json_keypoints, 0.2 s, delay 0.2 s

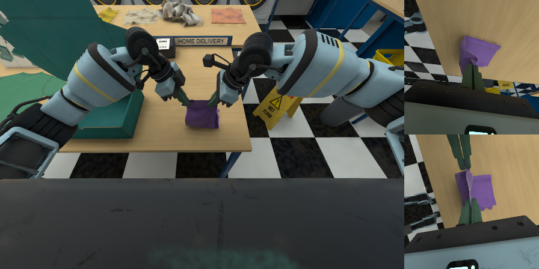R 514 -33 124, 14 43 -89, 99 -7 12, 2. L 524 59 121, 0 -42 -91, 100 -9 4, 2. Base. Head 0 60. Camera 175 0 486, 50 0 -87, 0 -100 0
{"right": {"points": [496.9, -84.3, 230.9, 502.8, -32.4, 122.3, 524.8, -34.0, 125.0]}, "left": {"points": [524.2, 109.2, 229.5, 535.0, 57.8, 121.0, 513.1, 59.7, 120.2]}, "base": [0.0, 0.0, 0.000], "head": [-0.001, 1.049]}

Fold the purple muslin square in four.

{"right": {"points": [519.7, -87.9, 225.0, 519.2, -35.2, 116.8, 539.1, -36.8, 117.7]}, "left": {"points": [543.0, 105.3, 222.0, 548.2, 54.7, 112.9, 528.3, 56.5, 112.9]}, "base": [0.2, -0.1, 0.000]}
